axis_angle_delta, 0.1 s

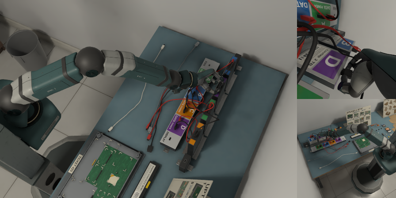R 557 -618 160, 1 -88 -48, 100 0 1, 9, tips 18 30 107, 18 62 108, 6 45 62. Base. Camera -136 -764 1431, 35 28 -89, 49 -87 -7

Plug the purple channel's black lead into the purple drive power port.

position: 0.0 0.0 -0.3; rotation: 0.11 -0.92 -0.38 2.0; gripper: 0.0; thumb: 0.2 1.1 -0.5; index: 0.2 -1.1 -0.5; middle: 0.0 0.0 0.0
base: 0.0 0.0 0.0
